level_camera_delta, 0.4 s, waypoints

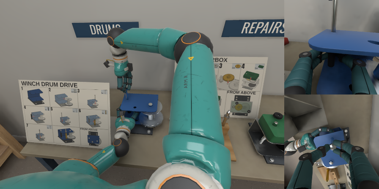R -102 453 566, 1 100 -1, 32 1 95, 5, tips 0 -11 144, 12 12 146, -12 10 146. L -102 574 565, 7 5 100, 100 -1 -7, 12, tips 0 16 145, 12 -13 147, -12 -14 146. Base. Camera 648, -4 66 75, 100 6 0

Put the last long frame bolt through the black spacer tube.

R500539499500500500495t500516492i500485493m500489495 L500500500500500500488t500482492i500516493m500515494 B500500500
